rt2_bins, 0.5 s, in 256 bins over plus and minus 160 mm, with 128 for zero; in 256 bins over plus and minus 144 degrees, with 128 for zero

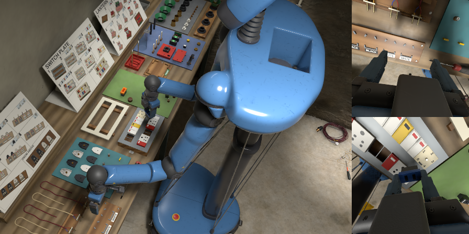R 371 -79 107, 0 -1 -100, 79 -61 1, 43. L 405 456 127, 0 0 -100, 0 -100 0, 94. Base. Camera 84 985 1508, 9 -61 -79, -95 -28 11

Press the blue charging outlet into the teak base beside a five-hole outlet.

0 113 192 120 128 128 155 162 128 128 128 128 128 128 0 128 128 128
